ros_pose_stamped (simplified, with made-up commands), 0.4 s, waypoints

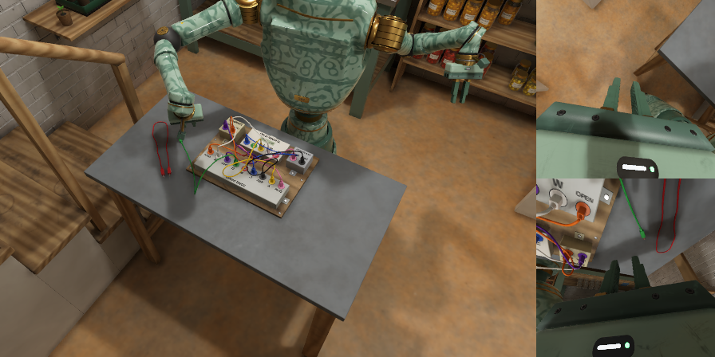R 429 -334 157, -37 -22 -90, 51 -86 0, 23. L 59 533 240, 48 18 -86, 34 -94 0, 20. Base. Camera 1250 276 1195, -54 -20 -81, -35 94 0
right_pose: {position: {x: 0.4290, y: -0.3337, z: 0.1573}, orientation: {x: 0.940, y: 0.260, z: -0.212, w: 0.059}}
right_gripper: {position: 0.0228}
left_pose: {position: {x: 0.0590, y: 0.5325, z: 0.2398}, orientation: {x: -0.949, y: -0.168, z: -0.263, w: 0.046}}
left_gripper: {position: 0.0198}
base: {forward: 0.0000, left: 0.0000, turn_left: 0.000}

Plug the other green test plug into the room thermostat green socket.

right_pose: {position: {x: 0.4184, y: -0.3971, z: 0.0491}, orientation: {x: 0.852, y: 0.341, z: -0.367, w: 0.150}}
left_pose: {position: {x: 0.0588, y: 0.5328, z: 0.2394}, orientation: {x: -0.949, y: -0.168, z: -0.263, w: 0.046}}
base: {forward: 0.0001, left: 0.0000, turn_left: 0.000}
